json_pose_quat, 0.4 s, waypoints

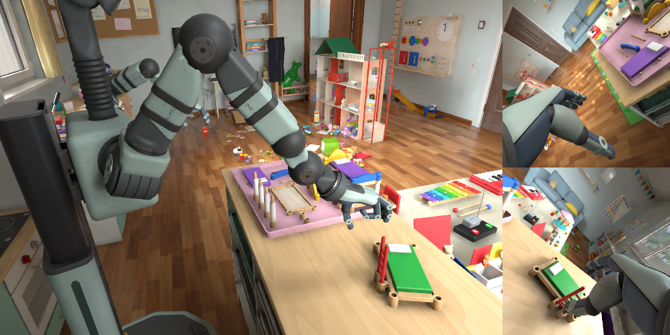R 499 -439 152, 23 -9 -97, 84 -48 25, 61, tips 12 5 105, 20 77 105, 6 80 105, -8 34 56. L 396 347 204, -1 0 -100, -100 0 1, 81, tips 13 10 103, 18 -89 104, 3 -89 105, -11 -90 102. Base. Camera 10 -847 572, 42 81 -42, 87 -49 -6
{"right": {"position": [0.499, -0.439, 0.152], "rotation": [0.100, 0.857, 0.499, 0.078], "gripper": 0.061, "thumb": [0.012, 0.005, 0.105], "index": [0.020, 0.077, 0.105], "middle": [0.006, 0.080, 0.105], "ring": [-0.008, 0.034, 0.056]}, "left": {"position": [0.396, 0.347, 0.204], "rotation": [0.002, 0.707, -0.707, -0.003], "gripper": 0.081, "thumb": [0.013, 0.010, 0.103], "index": [0.018, -0.089, 0.104], "middle": [0.003, -0.089, 0.105], "ring": [-0.011, -0.090, 0.102]}, "base": [0.000, 0.000, 0.000]}

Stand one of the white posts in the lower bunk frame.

{"right": {"position": [0.472, -0.344, 0.152], "rotation": [0.061, 0.858, 0.507, 0.051], "gripper": 0.034, "thumb": [0.012, 0.015, 0.105], "index": [0.020, 0.060, 0.105], "middle": [0.006, 0.062, 0.105]}, "left": {"position": [0.396, 0.348, 0.204], "rotation": [0.000, 0.707, -0.707, 0.000]}, "base": [0.000, 0.001, 0.001]}
